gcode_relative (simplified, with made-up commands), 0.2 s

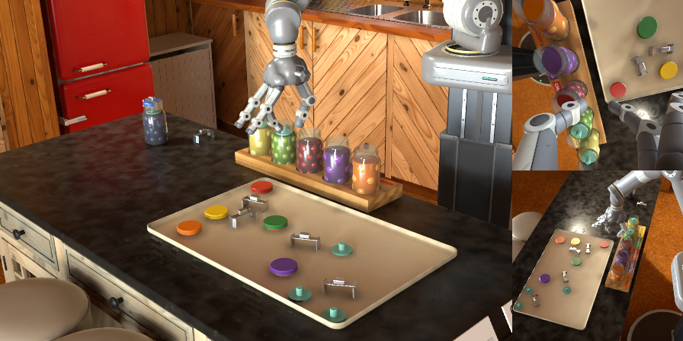R 438 -331 187, 2 4 -100, 88 -48 0, 36, tips 0 -30 176, 30 122 159, 0 29 178, -30 125 157. Base. Camera 1979 683 816, -75 -55 -38, -57 82 -5

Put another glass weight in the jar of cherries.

G91 G1 X35.9 Y29.2 Z-8.1 A1.4 B-0.8 C-3.1 S36.0
